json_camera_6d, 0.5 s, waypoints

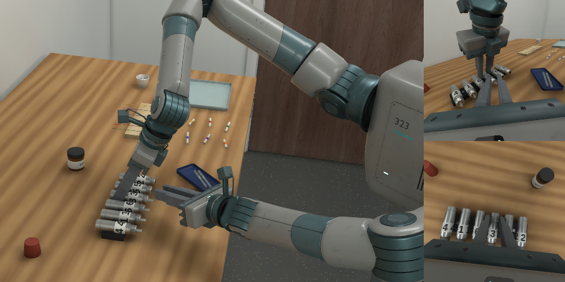R -215 122 1489, -48 74 47, 13 -48 87, 26. L -110 118 1442, -72 -15 68, 69 -31 66, 16. Camera 876, 8 -87 -48
{"right": {"position": [-0.215, 0.122, 1.489], "rotation": [-0.865, -0.482, -0.137, 0.127, -0.476, 0.870], "gripper": 0.026}, "left": {"position": [-0.110, 0.118, 1.442], "rotation": [-0.114, -0.940, -0.322, 0.688, -0.309, 0.657], "gripper": 0.016}}

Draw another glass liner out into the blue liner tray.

{"right": {"position": [-0.214, 0.108, 1.482], "rotation": [-0.862, -0.488, -0.135, 0.131, -0.473, 0.871], "gripper": 0.000}, "left": {"position": [-0.111, 0.119, 1.442], "rotation": [-0.114, -0.940, -0.322, 0.688, -0.309, 0.657], "gripper": 0.016}}
